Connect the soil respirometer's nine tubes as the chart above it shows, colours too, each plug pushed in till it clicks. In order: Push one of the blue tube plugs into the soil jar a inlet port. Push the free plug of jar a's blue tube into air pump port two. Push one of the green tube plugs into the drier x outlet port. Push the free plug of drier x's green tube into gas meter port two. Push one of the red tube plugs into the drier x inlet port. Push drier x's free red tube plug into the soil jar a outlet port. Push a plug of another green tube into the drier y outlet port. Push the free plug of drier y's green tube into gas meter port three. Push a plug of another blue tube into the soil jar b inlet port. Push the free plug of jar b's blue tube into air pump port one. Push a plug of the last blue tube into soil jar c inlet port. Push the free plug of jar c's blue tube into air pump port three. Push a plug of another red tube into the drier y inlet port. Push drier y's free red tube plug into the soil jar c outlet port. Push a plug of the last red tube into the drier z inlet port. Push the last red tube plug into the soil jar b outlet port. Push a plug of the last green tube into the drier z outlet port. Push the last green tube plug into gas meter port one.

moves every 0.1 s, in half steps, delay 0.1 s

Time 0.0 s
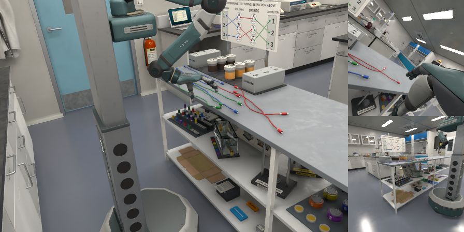C526 R523621544547588495587453483096t515488623i521606624m504606625e535525538

hold
B500500502
B500500507
B500500515
B500500524
B500500531
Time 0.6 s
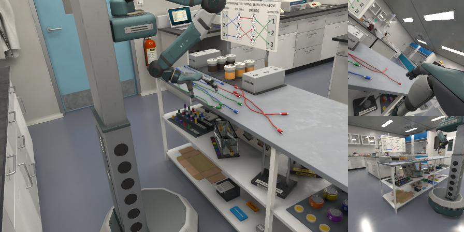C526 R523621547547588497587453486096t515488623i521606624m504606625e535525540

B500500538
B500500545
B500500551
R499500503 B500500556
B500500562
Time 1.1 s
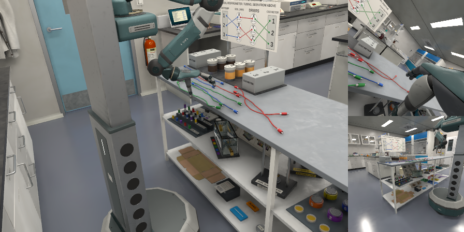C526 R522621561547588504588453500096t515488623i521606624m504606625e535525555

B500500567
B500500572
R500500500500500500500 B500500575
B500500578
B500500580
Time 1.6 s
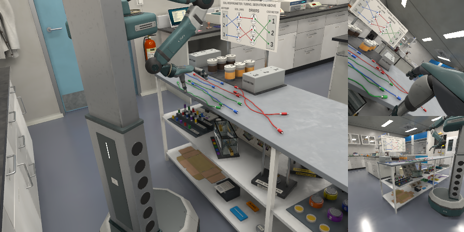C526 R515621582544588517585453524096t515488623i521606624m504606625e529525579

B500500582
B500500582
B500500583
B500500583
B500500582
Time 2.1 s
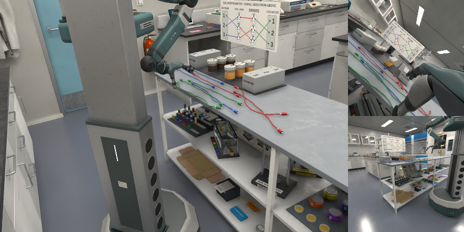C526 R501621602538588529575453547096t515488623i521606624m504606625e514525605

B500500580
B500500577
B500500574
B500500570
B500500565
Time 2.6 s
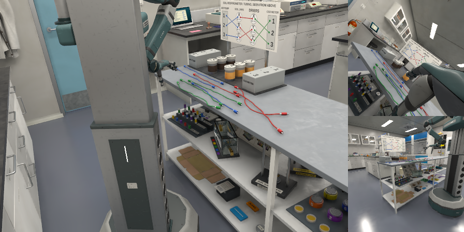C526 R480621619526588539556453568096t515488623i521606624m504606625e493525625

B500500560
B500500554
B500500549
B500500542
B500500535
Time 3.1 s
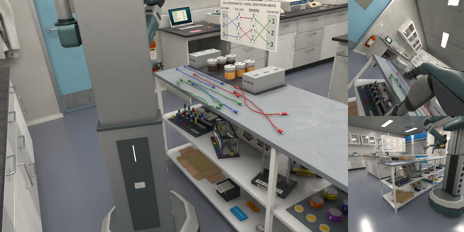C526 R463621626518588544540453578096t515488623i521606624m504606625e474525635

B500500528
B500500521
B500500513
R502500499 B500500505
B505500501
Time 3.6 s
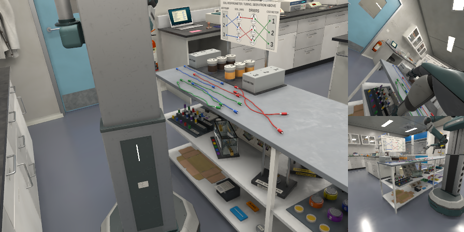C526 R456621627514588545534453581096t515488623i521606624m504606625e465525638

B514500500
B525500500
B535500499
B545500499
R501500502 B552500500
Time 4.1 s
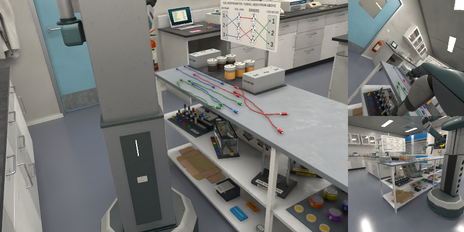C526 R454621639514588545534453581096t515488623i521606624m504606625e463525647

B558500500
B563500500
B566500500
B567500500
B566500500
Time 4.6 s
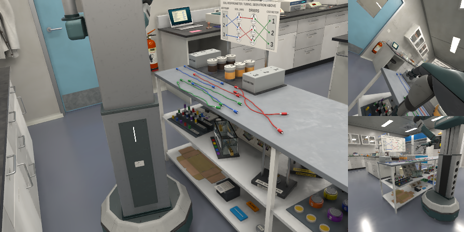C526 R447621672514588545534453581096t515488623i521606624m504606625e456525678

B563500500
B558500500
B553500500
B545500500
B536500500
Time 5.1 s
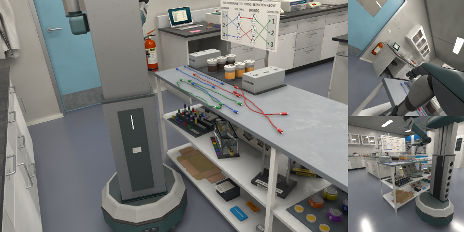C526 R440621703514588545534453582096t515488623i521606624m504606625e449525711

B525500500
B515500501
B506500499
B501500493
B499500482
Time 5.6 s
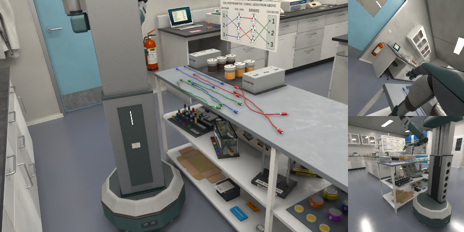C526 R438621713514588545534453581096t515488623i521606624m504606625e446525723

B499500471
R503500501500500500500 B500500460
B501500451
B500500442
B500500435
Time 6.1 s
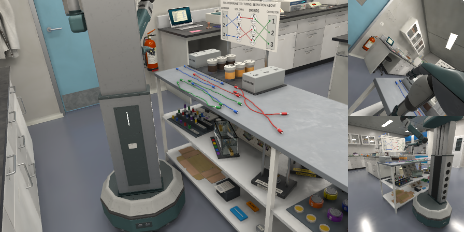C526 R449621709521588543545453576096t515488623i521606624m504606625e457525719

B500500430
B500500425
B500500423
B500500422
B500500421
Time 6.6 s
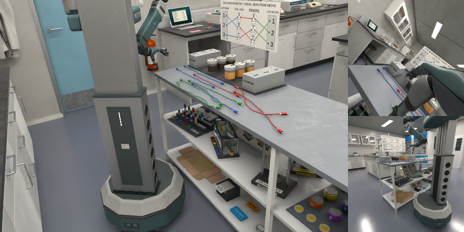C526 R470621698531588535564453561096t515488623i521606624m504606625e479525706

B500500423
B500500427
B500500433
B500500438
B500500446
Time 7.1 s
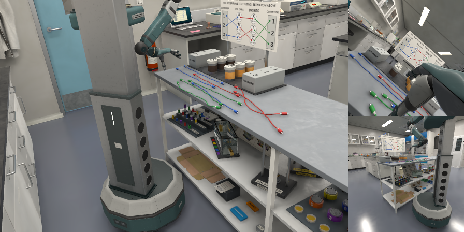C526 R487621682540588525578453541096t515488623i521606624m504606625e498525686

B500500456
B500500465
B500500476
B500500487
R498500501
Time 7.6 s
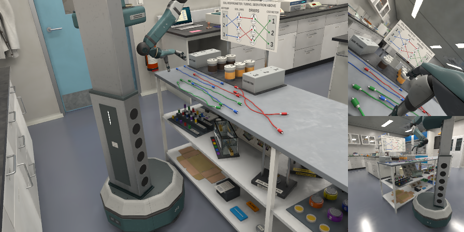C526 R493621672543588520583453530096t515488623i521606624m504606625e506525673

hold
hold
hold
hold
R500506500
R500516500e500516500
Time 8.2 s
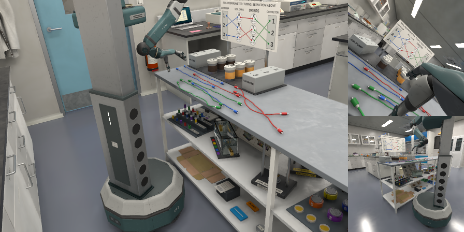C526 R493621672543588520583453529096t515488623i521606624m504606625e506525673

R500528500e500528500
R500536500e500536500
R500546500e498544501
R500546500e500544500
R500542500e500542500
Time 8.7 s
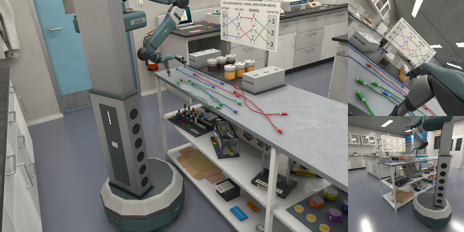C526 R493630672543588520583453529096t515488623i521606624m504606625e506534673

R500540500e500540500
R500538500e500538500
R500534500e502534499
R500536500e502536499
R500540500e500540500
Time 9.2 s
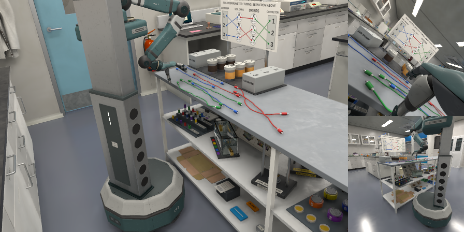C526 R493641672543588520583453529096t515488623i521606624m504606625e506545673

R500540500e500540500
R500538500e500538500
R500538500e500538500
R500538500e500538500
R500538500e500538500
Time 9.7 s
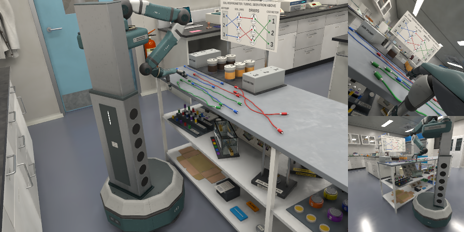C526 R493652672543588520583453529096t515488623i521606624m504606625e506555673

R500536500e500536500
R500534500e500534500
R500532500e500532500
R500530500e500532500
R500524500e503526501
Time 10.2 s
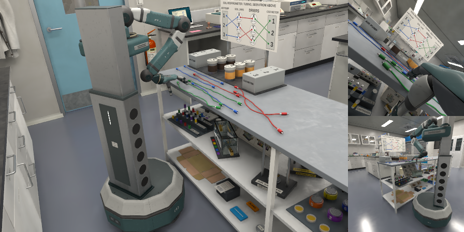C526 R493662672543588520583453529096t515488623i521606624m504606625e506565673

R500514500e503516501
hold
hold
hold
hold
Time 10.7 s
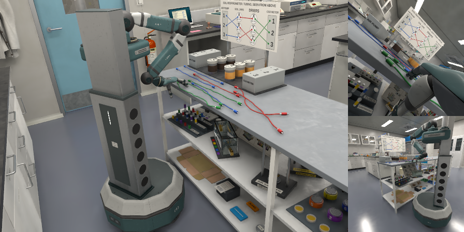C526 R493665672543588520583453529096t515488623i521606624m504606625e506569673

hold
Rm500498500
Ri498500500m500481499
Ri496500500m500452484
Ri495500500m502440460
Rm502448453
Ri498500500m503470467
Rm501495489
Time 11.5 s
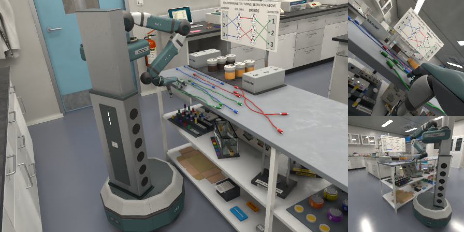C526 R493665672544588520583452530074t515488623i516605624m505549590e506569673

Rm500498494
hold
Rm500500496
hold
hold
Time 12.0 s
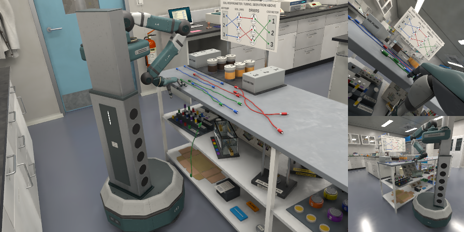C526 R493665672543588520583453529072t515488623i516605624m506543575e506569673

hold
hold
hold
hold
hold
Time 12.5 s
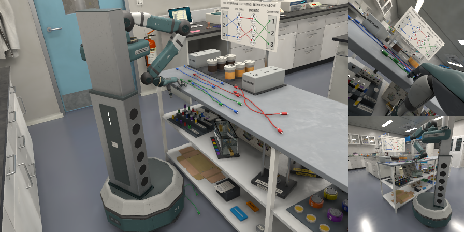C526 R493665672543588520583453529072t515488623i516606624m506544574e506569673

hold
hold
hold
hold
hold
